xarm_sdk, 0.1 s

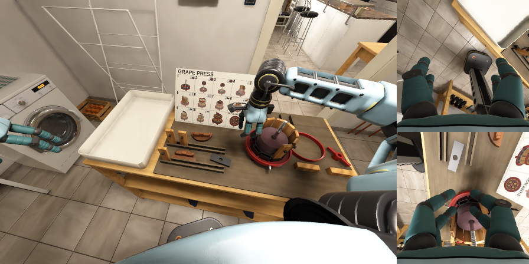R 393 -281 1063, 0 -2 -100, 97 -26 0, 25, tips 19 -21 131, 19 20 131, -19 21 131, -19 -21 131. L 401 380 1152, 1 0 -100, 27 -96 0, 112, tips 19 66 131, 19 -66 131, -19 -66 131, -19 66 131. Base. Camera 126 -19 1462, 60 -15 -79, -25 -97 0
right.set_servo_cartesian([393.3, -280.6, 1062.6, -180.0, 1.0, 74.8])
right.set_gripper_position(190)
right.move_thumb(19.0, -20.8, 131.5)
right.move_index(18.6, 20.4, 131.2)
right.move_middle(-18.6, 20.8, 131.2)
right.move_ring(-18.6, -20.5, 131.4)
left.set_servo_cartesian([401.1, 379.6, 1151.5, 180.0, -0.3, 15.5])
left.set_gripper_position(850)
left.move_thumb(18.6, 66.1, 131.0)
left.move_index(18.6, -66.1, 131.0)
left.move_middle(-18.6, -66.1, 131.0)
left.move_ring(-18.6, 66.1, 131.0)
base.move(0.0, 0.0, 0.0)

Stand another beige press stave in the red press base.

right.set_servo_cartesian([434.5, -196.9, 1053.0, -180.4, 0.2, 71.8])
right.move_thumb(19.0, -21.6, 131.1)
right.move_index(18.6, 20.7, 131.2)
right.move_middle(-18.6, 20.7, 131.2)
right.move_ring(-18.6, -20.6, 131.4)
left.set_servo_cartesian([400.9, 380.0, 1151.3, 179.9, -0.3, 15.5])
base.move(0.0, 0.1, 0.0)
